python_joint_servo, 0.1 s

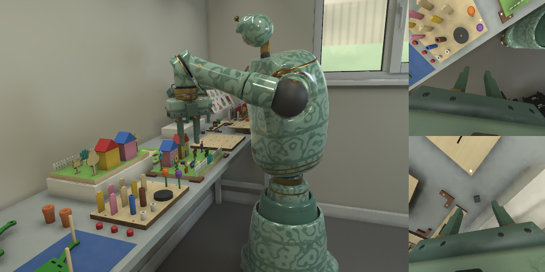R joints 138 109 -125 126 120 -118 127, 323 -474 64, 1 0 -100, 92 39 1, 66. L joints 102 72 -73 110 146 -135 14, 453 380 187, 0 0 -100, -97 -26 0, 34. Torso joints 241. Base. Camera 499 1231 420, -10 -96 -25, -99 12 -5
right.servo_j([2.406, 1.898, -2.175, 2.194, 2.103, -2.053, 2.209])
right.gripper.move(0.066)
left.servo_j([1.782, 1.254, -1.274, 1.917, 2.542, -2.348, 0.238])
left.gripper.move(0.034)
torso.move(0.241)
base.move(0.000, 0.000, 0.000)

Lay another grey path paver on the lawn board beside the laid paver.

right.servo_j([2.388, 1.900, -2.178, 2.194, 2.075, -2.021, 2.189])
left.servo_j([1.785, 1.255, -1.274, 1.918, 2.545, -2.351, 0.240])
